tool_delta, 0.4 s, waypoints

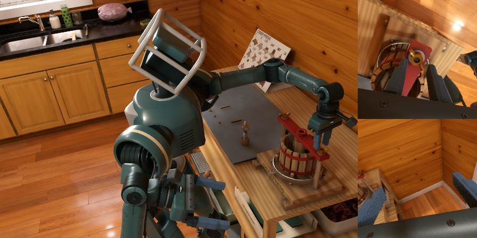R 42 608 529, 95 31 -3, -3 0 -100, 110. L 433 764 909, 0 100 0, -89 0 -45, 32. Base. Camera 1047, -6 55 83, 99 10 0

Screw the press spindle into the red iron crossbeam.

R500500500 L385570473500500500500 B500500500
